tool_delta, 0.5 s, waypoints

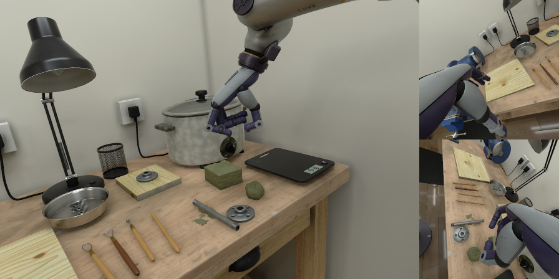R 50 182 582, 18 98 -3, -98 18 8, 9, tips 17 29 113, 25 73 112, 6 36 96, -11 31 87. L -274 87 179, 1 100 0, 80 0 -60, 106, tips 17 12 136, 28 -115 137, 5 -116 138, -18 -116 134. Camera 1229, -3 30 95, 99 10 0

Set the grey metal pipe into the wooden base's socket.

R505571554483491452501t499499499i500501501m500500502r500501502 L500500500500500500500
